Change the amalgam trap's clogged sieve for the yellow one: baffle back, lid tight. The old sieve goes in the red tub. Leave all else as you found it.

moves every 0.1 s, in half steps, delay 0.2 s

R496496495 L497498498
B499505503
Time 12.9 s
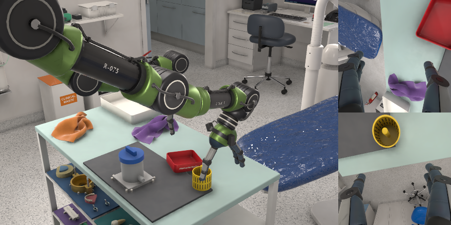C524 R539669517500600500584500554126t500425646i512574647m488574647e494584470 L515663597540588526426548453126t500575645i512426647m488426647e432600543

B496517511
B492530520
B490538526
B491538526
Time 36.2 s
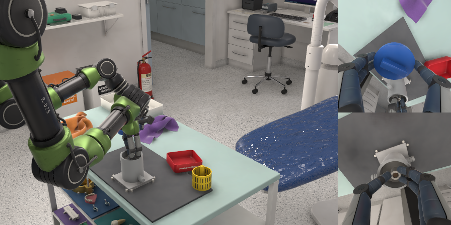C524 R466671546500600500543500410012t500485645i512514646m488514646e436622452 L460666588500600500600500498078t500548645i512453647m488452646e376622534

R499486497
R499474497
R501462498
R501456498t500505499i500496499m500495498
R502448497
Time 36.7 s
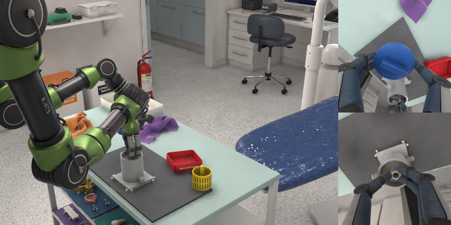C524 R466669546500600500543500410011t500486645i512514646m488515646e436622452 L460666588500600500600500498078t500548645i512453647m488452646e376622534

R508442491499500502500
R534450472t500506498
R563464450
R588482430
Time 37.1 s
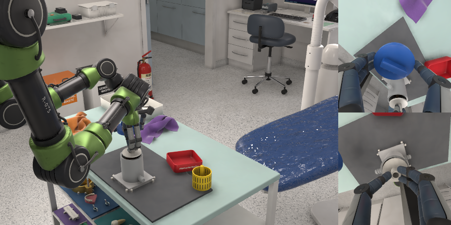C524 R467661545500600500543500410012t500485645i512514646m488515646e437622453 L460666588500600500600500498078t500548645i512453647m488452646e376622534

R597496422
R596518424
R584542433
R556576453
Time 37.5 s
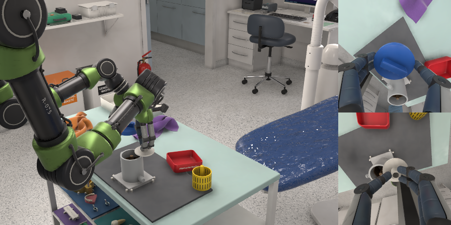C524 R483656534499600500543501410012t500485645i512514646m488515646e441622451 L460666588500600500600500498078t500548645i512453647m488452646e376622534

R528604475t500507497i500495498m500494498
R508618491
R499616497t500508497i500494498m500493498
R497592498i500493497m500492497
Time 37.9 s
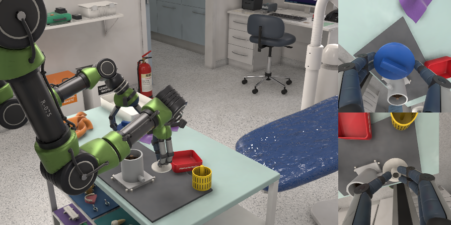C524 R492668527499600500543500410012t500486645i512514646m488515646e441622449 L460666588500600500600500498078t500548645i512453647m488452646e376622534

R497564498
R498542499
R498528499t500507498i500495498m500494498
R498516499t500505498i500496498m500495498
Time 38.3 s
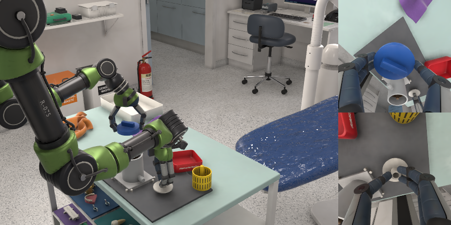C524 R493685527499600500543500410011t500486645i512514646m488515646e441622448 L460666588500600500600500498078t500548645i512453647m488452646e376622534

Ri500496499
hold
R499500497
hold
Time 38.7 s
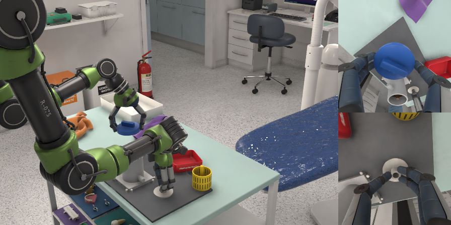C524 R493689527499600500543500410012t500485645i512514646m488515646e441622449 L460666588500600500600500498078t500548645i512453647m488452646e376622534

Rt500504499i500497499m500496499
Rt500502500i500499500m500499500
Rt500499500i500501500m500501500
R498500499t500498500i500503500m500502500
Rt500497500i500504500m500504500
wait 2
Rt500498500i500502500
R498496499
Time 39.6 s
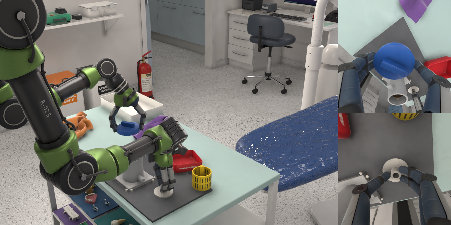C524 R493689527500600500543500410020t500481646i512518646m488519646e441622449 L460666588500600500600500498078t500548645i512453647m488452646e376622534

R498484499
R498468499t500499500
R499444497
R499422497
R498400499
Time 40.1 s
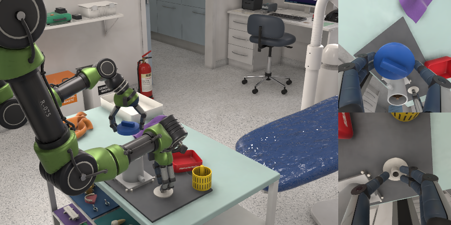C524 R493687527500600500543500410022t500480646i512519646m488519646e441622448 L460666588500600500600500498078t500548645i512453647m488452646e376622534

R493386503
R475390517
R452406534
R426440552
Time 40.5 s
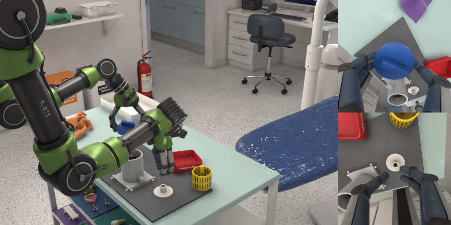C524 R492671527500600500543500410022t500480646i512519646m488519646e441622448 L460666588500600500600500498078t500548645i512453647m488452646e376622534

R409470568
R401492572
R405502570
R425512554
